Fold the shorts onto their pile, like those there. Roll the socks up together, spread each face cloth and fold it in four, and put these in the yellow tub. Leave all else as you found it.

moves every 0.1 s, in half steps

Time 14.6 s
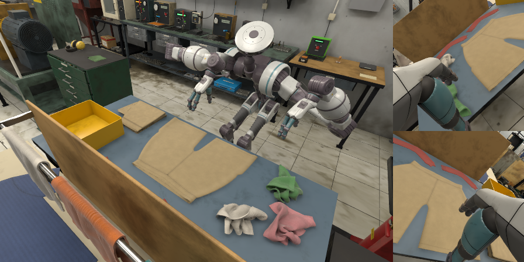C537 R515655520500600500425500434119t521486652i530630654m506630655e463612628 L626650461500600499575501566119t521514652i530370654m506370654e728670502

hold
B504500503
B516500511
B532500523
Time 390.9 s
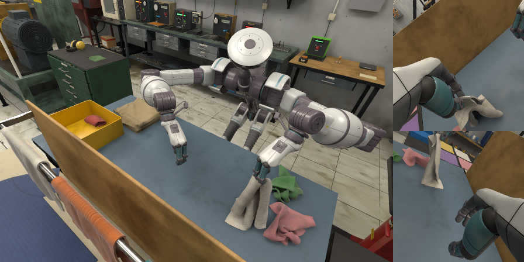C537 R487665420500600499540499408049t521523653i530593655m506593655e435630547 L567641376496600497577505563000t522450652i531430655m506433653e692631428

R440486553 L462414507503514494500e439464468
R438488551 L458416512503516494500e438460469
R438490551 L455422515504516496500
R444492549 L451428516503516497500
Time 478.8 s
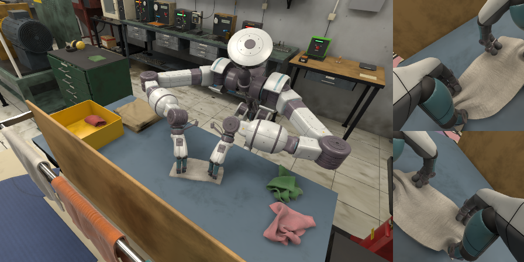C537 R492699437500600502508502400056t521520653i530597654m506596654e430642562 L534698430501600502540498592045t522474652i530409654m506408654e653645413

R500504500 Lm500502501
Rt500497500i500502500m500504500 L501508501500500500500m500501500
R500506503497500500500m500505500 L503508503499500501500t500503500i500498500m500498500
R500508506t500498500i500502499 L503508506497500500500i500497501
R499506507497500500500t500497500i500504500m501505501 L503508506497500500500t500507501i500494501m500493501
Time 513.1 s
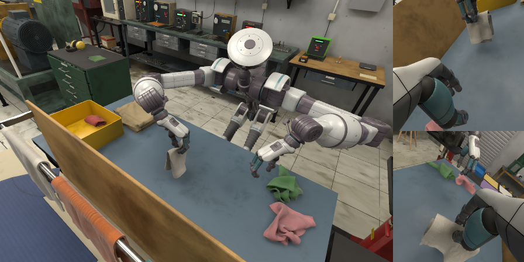C537 R489659426501600500590499455003t522548652i530573655m506571654e439633540 L580663402500600500595500532047t521475653i530409655m506409654e710635442

R487484504501508501500e496482510
hold
hold
hold
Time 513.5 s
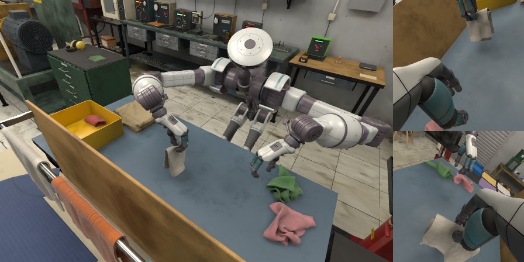C537 R487657426500600500588500452003t522548652i530573655m506571654e438631541 L580663402500600500595500532047t521475653i530409655m506409654e710634442

hold
hold
hold
hold
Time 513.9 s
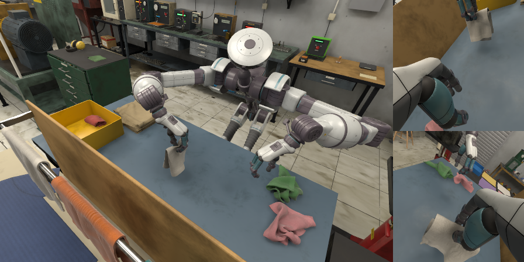C537 R487657426500600500588500452003t522548652i530573655m506571654e438631541 L580663402500600500595500532047t521475653i530409655m506409654e710634442

hold
hold
hold
hold
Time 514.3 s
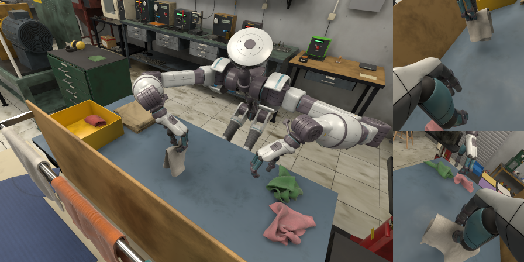C537 R487657426500600500588500452003t522548652i530573655m506571654e438631541 L580663402500600500595500532047t521475653i530409655m506409654e710634442

hold
hold
hold
hold
hold
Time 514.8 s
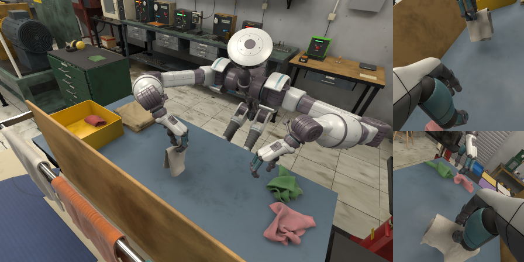C537 R487657426500600500588500452003t522548652i530573655m506571654e438631541 L580663402500600500595500532047t521475653i530409655m506409654e710634442

hold
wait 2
R497498503499502501500
R489490509499506501500
R476480519500512500500
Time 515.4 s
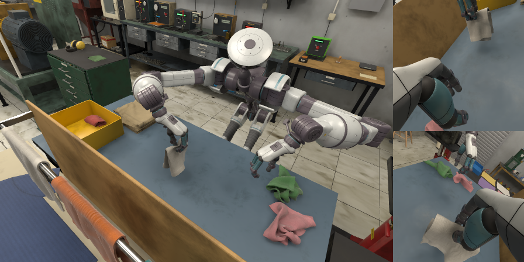C537 R486657427500600500587500451003t522548652i530573655m506571654e438630542 L580663402500600500595500532047t521475653i530409655m506409654e710634442

R461470529501518499500
R449462537499522499500e476480558
R440456544499526499500
R437454547500528500500
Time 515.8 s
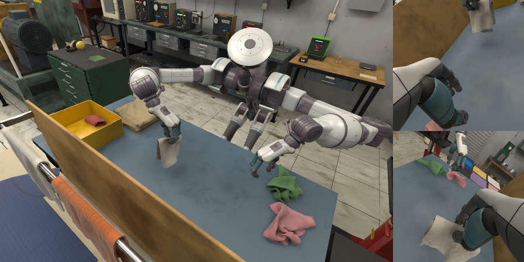C537 R477650434500600499579500439003t521548652i530573654m506571654e433627553 L580663402500600500595500532047t521475653i530409655m506409654e710634442

R434458547501530499500
R435458546500530500500m501491496e481480571
R434462547500530500500e484478568
R435464549500530500500t504524490e486478565
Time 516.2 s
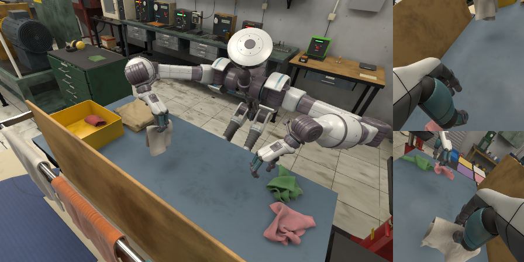C537 R465642442500600500567500426003t521548652i530572654m506571654e430623567 L580663402500600500595500532047t521475653i530409655m506409654e710634442

R434468547500530500500e488484569
R434474547500530500500
R434476547500530500500
R433478546500532500500
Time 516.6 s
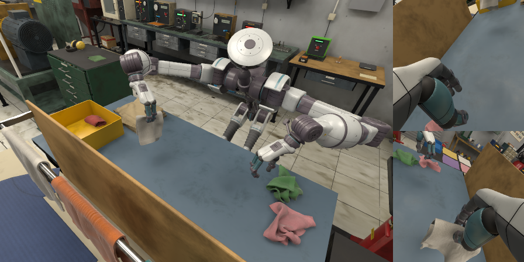C537 R450636453500600499548499412003t520548652i530572654m506571654e428621580 L580663402500600500595500532047t521475653i530409655m506409654e710634442

R431482547500532500500e493490561
R433482549501534501500m500490496e498488565
R433484549501536501500e499488561
R431486547500536500500
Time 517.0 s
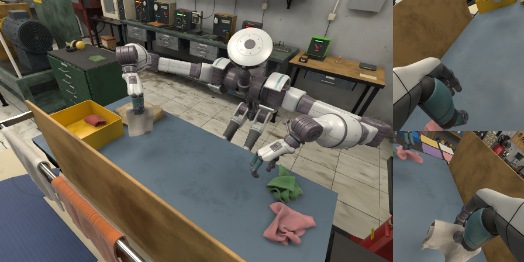C537 R437632462500600500525500403003t519548651i530572654m506571654e427619592 L580663402500600500595500532047t521475653i530409655m506409654e710635442

R431488547500538500500
R430488549500538500500
R431488547500538500500e503496551
R433488546500536500500e505492547
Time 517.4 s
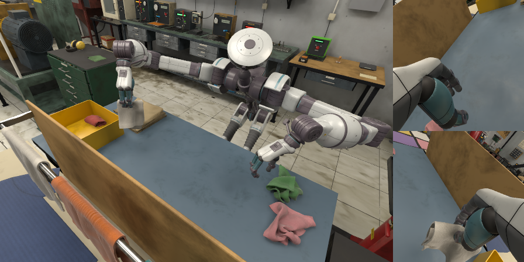C537 R422630472501600499499499400003t518548651i530571654m506572655e427619603 L580663402500600500595500532047t521475653i530409655m506409654e710635442

R433490546501536501500
R434492544501534501500
R437496544501532501500
R438498543500528500500
